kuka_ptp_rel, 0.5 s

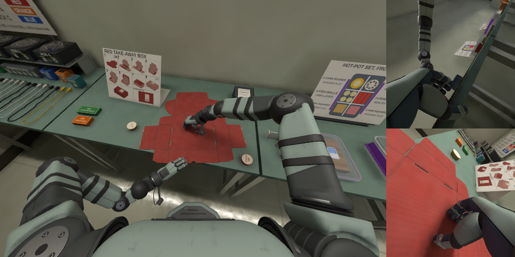R joints 104 11 45 82 12 -10 -71, 549 15 835, 1 0 -100, 46 89 0, 47, tips 13 10 105, 18 71 106, 3 68 105, -10 68 102. L joints 65 47 32 124 -66 2 -150, 341 55 819, 53 -53 -66, -29 62 -73, 43, tips 13 -11 104, 18 -67 105, 4 -68 105, -10 -68 102. Torso joints 708. Base. Head 0 54. Camera 124 1 1432, 59 0 -81, 0 -100 0

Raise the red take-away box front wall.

R: PTP_REL {A1 0.04, A2 0.06, A3 0.00, A4 0.26, A5 -0.01, A6 0.23, A7 -0.01}
R: GRIP(21.7)
R: SET_thumb({thumb_x 0.8, thumb_y 14.1, thumb_z -3.0})
R: SET_index({index_x -0.1, index_y -10.3, index_z -1.4})
R: SET_middle({middle_x -0.1, middle_y -6.3, middle_z -2.1})
L: PTP_REL {A1 6.46, A2 2.07, A3 1.09, A4 1.80, A5 5.23, A6 2.09, A7 4.39}
L: GRIP(44.0)
